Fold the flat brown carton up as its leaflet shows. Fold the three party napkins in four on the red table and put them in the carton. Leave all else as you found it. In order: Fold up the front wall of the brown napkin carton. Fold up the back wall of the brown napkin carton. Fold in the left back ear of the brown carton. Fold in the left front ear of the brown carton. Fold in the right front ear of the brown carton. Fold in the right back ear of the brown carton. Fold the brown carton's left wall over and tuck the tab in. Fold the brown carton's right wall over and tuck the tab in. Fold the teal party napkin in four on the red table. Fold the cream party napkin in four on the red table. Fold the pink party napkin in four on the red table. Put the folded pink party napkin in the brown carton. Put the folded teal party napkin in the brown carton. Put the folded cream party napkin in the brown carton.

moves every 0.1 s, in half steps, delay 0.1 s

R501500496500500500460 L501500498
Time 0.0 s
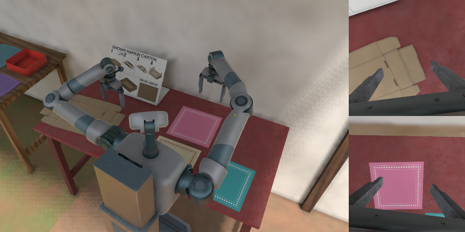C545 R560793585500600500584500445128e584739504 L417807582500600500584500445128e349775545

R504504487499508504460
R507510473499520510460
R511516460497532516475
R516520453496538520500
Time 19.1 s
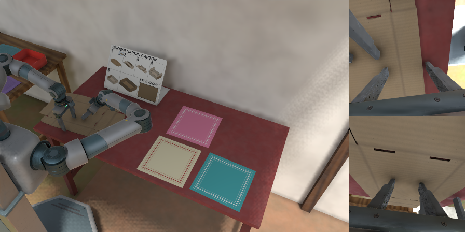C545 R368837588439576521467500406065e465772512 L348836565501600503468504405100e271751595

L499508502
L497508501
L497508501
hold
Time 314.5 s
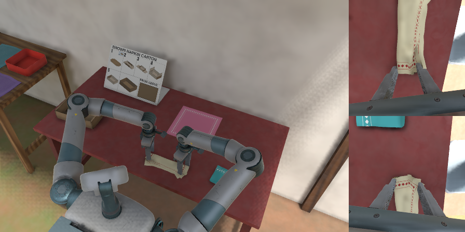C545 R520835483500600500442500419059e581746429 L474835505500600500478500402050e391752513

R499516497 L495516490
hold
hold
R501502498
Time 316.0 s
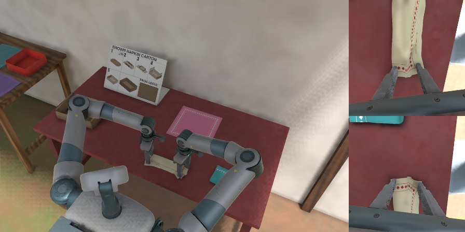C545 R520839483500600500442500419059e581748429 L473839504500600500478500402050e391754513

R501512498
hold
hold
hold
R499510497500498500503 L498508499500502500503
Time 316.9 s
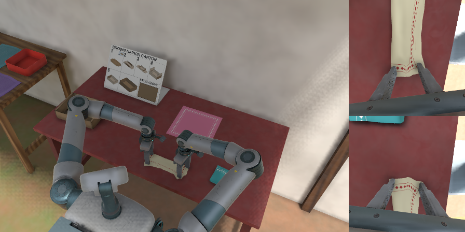C545 R520839483500600500444500417065e582749429 L473839504500600500475500403056e391754513

R503506492500492500500 L493508496500510500500
R503508491500492500505 L493508496500510500503
R501508490498492499500 L493508496
R503508491498492499503 L493508496499508502503
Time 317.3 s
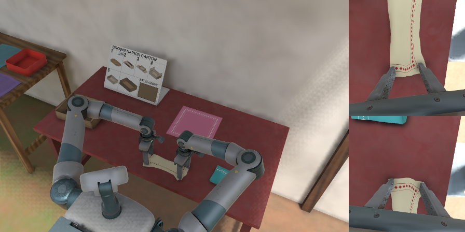C545 R520839482500600500448500415070e583749429 L472839503500600500470500405063e390754513

R503508491498492499500 L491508495499508502500
R503508491500492500503 L491508495499508502504
R503508491500492500500 L491508495500508500500
R503508491498494499503 L491510495500508500503
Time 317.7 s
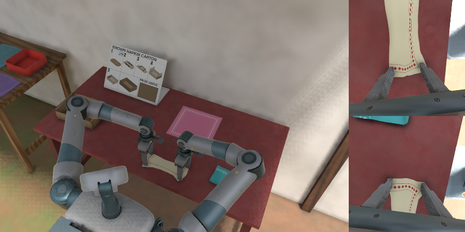C545 R520839481499600500452500412076e583749428 L471839503500600500466500406070e389754513

R503508491498494499500 L491510495
R503508491499494497504 L491508497501506503504
R503508491499494497500 L491508497501506503500
R503508491498494499500 L492510497501506503500
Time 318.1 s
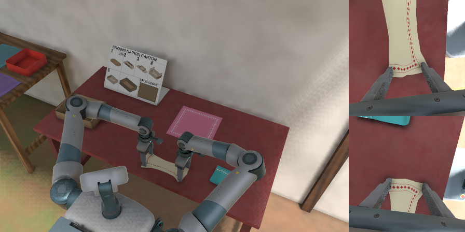C545 R521839480500600500454500411082e584749428 L471839503500600500463500407076e388754513

hold
hold
L494508498
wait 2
R502508494499500497503 L494508498500502500504
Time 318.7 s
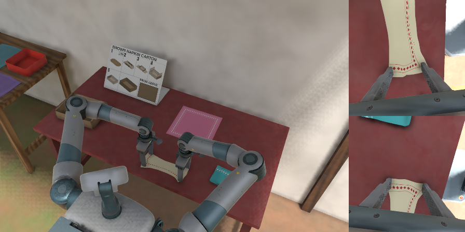C545 R521839480500600500456500410083e584749427 L470839502500600500462500408076e388754513

R503506492499498497500 L491506495500504500500
R505504491499496497503 L489506494502506501503
R504506489 L489508494501506503500
R504508489498496499504 L491508495501506503504
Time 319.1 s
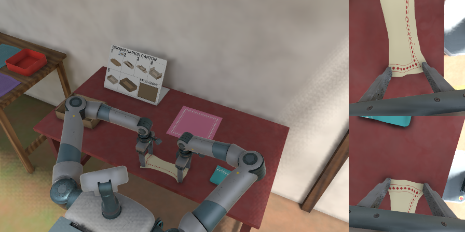C545 R521839479500600500457500410088e584749427 L469839502500600500460500408083e387754513

R504508489498496499500 L491510495
R503508491500494500503 L492510497500504500504
R503510491 L491510497500504500500
R503510491498496499503 L491510497502506501503
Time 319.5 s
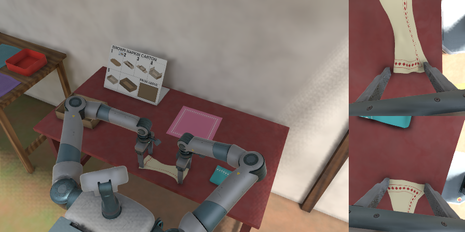C545 R521839478500600500460500408094e585749426 L469839501500600499458499409090e386755513

R505508491499496497500
R505510491499496497503 L493510496502506501504
R505510491499496497500 L491510495502506501500
R505508491498496499500
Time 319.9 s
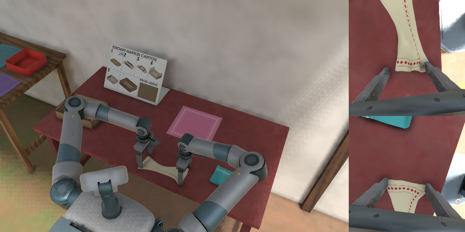C545 R521839477500600500462500408100e585749426 L468839501500600499456499410096e386755513

hold
R504510493
hold
hold
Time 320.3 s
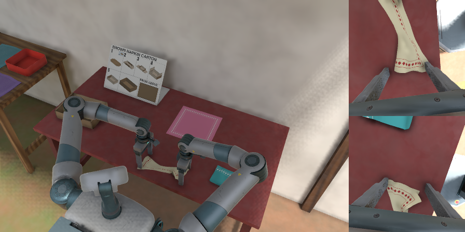C545 R522839477500600501463501407100e586749425 L467839501500600499455499411097e385755513

hold
R501508496 L496508499
R499500496 L499502497
R497492497 L501494498
R494480498 L503482497
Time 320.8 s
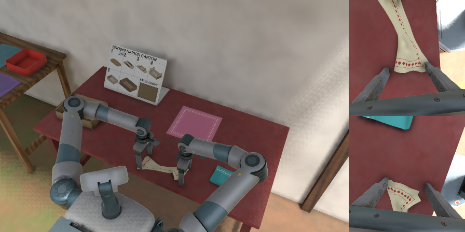C545 R522839476500600500463500407100e585749425 L467839501499600499455499411097e385755513

R494468500 L506468496
R494460500 L506460494
R493460502500502500497 L505460491502500501497
R494462504 L507462492
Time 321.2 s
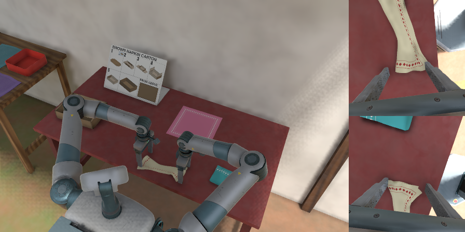C545 R521833477500600499463500407097e585746425 L468834500499600500454500411094e386752512

R494462506500504500497 L507462492501498498500
R494462511500506500500 L508462490501496498500
R496462511500506500497 L508462488500496500497
R497464514500506500500 L508462488502496501500
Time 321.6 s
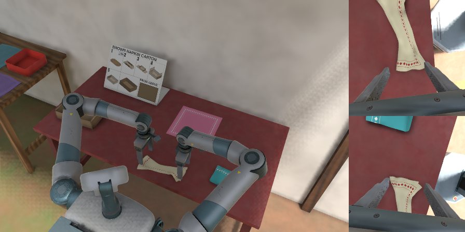C545 R520827478500600499461499408091e584744425 L469828499500600500455500410091e386749511

R497466516500506500500 L509464486e513470494
R497472516 L508470488
R498478512 L506478489500498500500
hold
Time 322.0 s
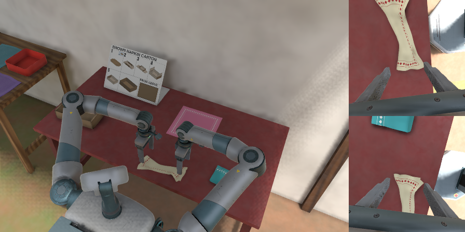C545 R519821481500600499458499409091e582740426 L471822497500600501457501410091e388744510

R499494502
hold
hold
hold
hold
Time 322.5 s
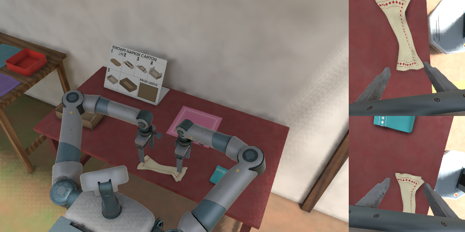C545 R519821482500600499458499409091e581740426 L471821497500600501457501410091e388743510

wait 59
R492502499501498503494 L504500495499498496493
R483502501502496507484 L511502493498494493481
R470506501504492512500e504510499 L516504489496492488500
R464508501505490516489e507514498 L523508489495490484489
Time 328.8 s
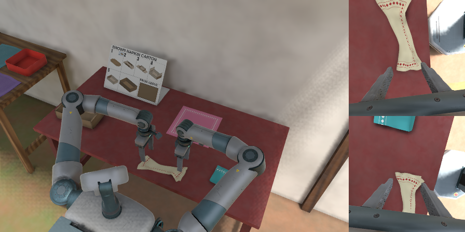C545 R518821482498600500459499409075e582741426 L472821497502600500459501409072e387744510

R460512501506488519500 L525510487494488481500
R459516503506488519490 L525514487494486481488
R460520506508488520500 L526518485492486480500
R462522506508488520490 L526522485492486480489
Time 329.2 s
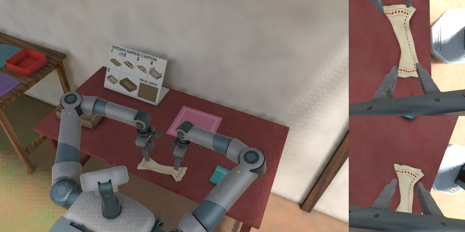C545 R511823483488599503465498406054e583745426 L476823495512599497465502406049e384748511

R464526507508488520500 L528524486494488481500
R465526505506488519489 L528526486494488481488
R465530505506488519500 L528528486494488481500
R468532508507488517500 L528530486494488481500
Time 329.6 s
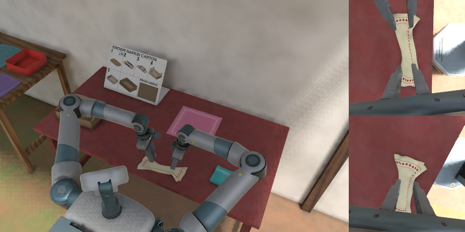C545 R506826484478597505472499404033e586751426 L480826493523597495472501404026e382753512

R470540509506490515500 L525538487494490485500e496528505
R474544508 L523546489
R479544506 L518546489
R484538505 L516540490
